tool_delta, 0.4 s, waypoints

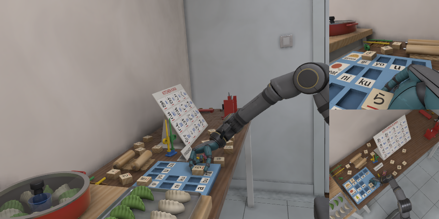R 79 369 861, -27 68 -68, -93 1 37, 21, tips 12 16 105, 12 62 105, 5 38 52. Base. Camera 404, -2 18 98, 99 10 0

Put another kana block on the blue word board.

R499500501500500500486t500499500i500499500m500500500 B500500500
